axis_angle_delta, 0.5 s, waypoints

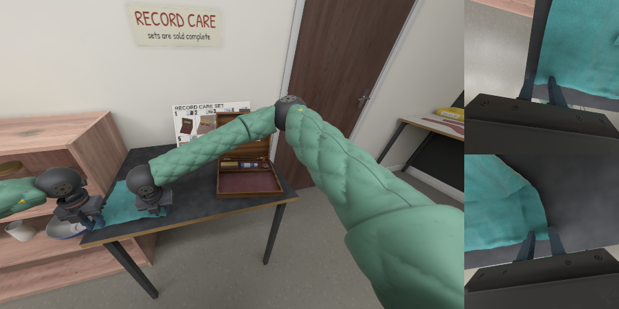R 562 187 15, 19 2 -98, 8 -100 0, 27. L 547 411 13, 0 -1 -100, 7 -100 0, 27. Base. Camera 148 -10 535, 82 -15 -56, -18 -98 1

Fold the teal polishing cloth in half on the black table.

right position: -0.1 0.6 -0.3; rotation: -0.79 -0.60 -0.13 0.5; gripper: 1.1
left position: 0.1 -0.6 -0.2; rotation: 0.47 -0.86 0.18 0.3; gripper: 1.1
base: 0.0 0.0 0.0
